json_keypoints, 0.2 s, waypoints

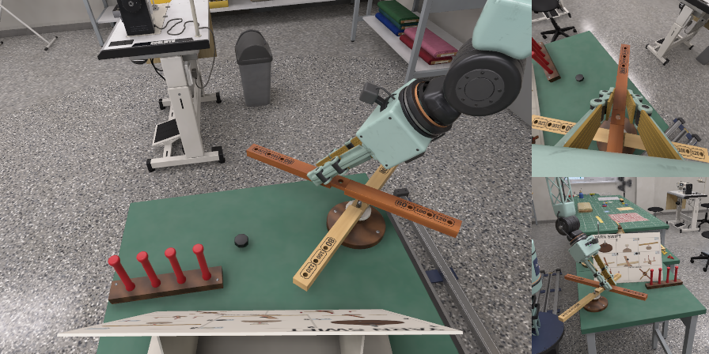R 557 -551 141, 48 -41 -78, -65 -76 0, 29. Camera 718 -30 623, -5 -73 -68, -99 12 -5
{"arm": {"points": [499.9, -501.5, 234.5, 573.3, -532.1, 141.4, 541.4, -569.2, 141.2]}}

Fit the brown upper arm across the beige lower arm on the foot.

{"arm": {"points": [471.2, -483.7, 225.4, 538.5, -521.3, 131.3, 510.5, -550.1, 131.3]}}
